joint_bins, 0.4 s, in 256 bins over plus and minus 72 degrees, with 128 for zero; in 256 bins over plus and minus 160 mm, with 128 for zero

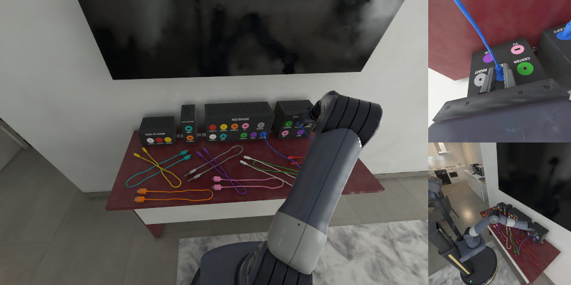R joints 37 54 52 19 52 -44, 638 -358 119, 46 -2 -89, 3 100 -1, 19. Torso joints 403. Base. Head -6 46. Camera 22 144 676, 69 -7 -72, -10 -100 0

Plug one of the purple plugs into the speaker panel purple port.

128 127 129 128 129 128 52 128 128 128 128 128 128
